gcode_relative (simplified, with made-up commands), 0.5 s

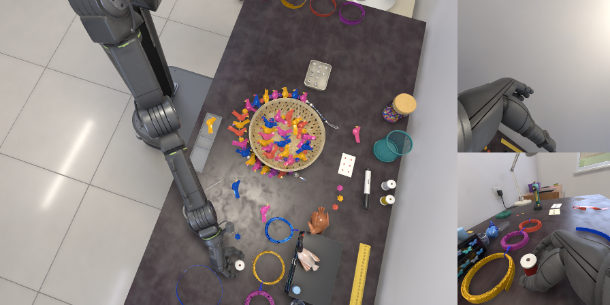R 518 -629 782, 77 0 -64, 0 -100 0, 27, tips 12 12 104, 12 66 105, 5 37 62, -8 34 56, -18 33 50. L 478 -65 1326, 33 -94 12, -94 -33 4, 81, tips 13 10 103, 18 -89 104, 3 -89 105, -11 -90 102, -24 -88 86. Camera 463 -578 1756, -8 27 -96, 95 32 1

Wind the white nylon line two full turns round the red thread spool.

T1 G91 G1 X0.0 Y0.0 Z0.0 A0.0 B0.0 C0.0 S15.6
T1 M100 (thumb) 0.1 3.3 0.1
T1 M100 (index) 0.1 -4.4 0.1
